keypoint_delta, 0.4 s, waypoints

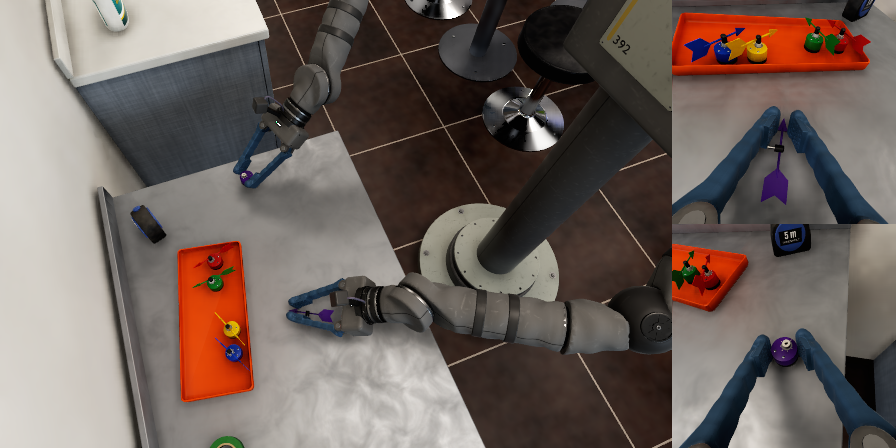R -186 852 527, -63 59 -51, -63 0 78, 28. L -66 866 229, -84 54 9, 11 0 99, 10. Camera 884, 1 90 43, 100 -1 0

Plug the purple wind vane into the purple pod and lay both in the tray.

R584499423460501550502500510 L500499501499500494501500503
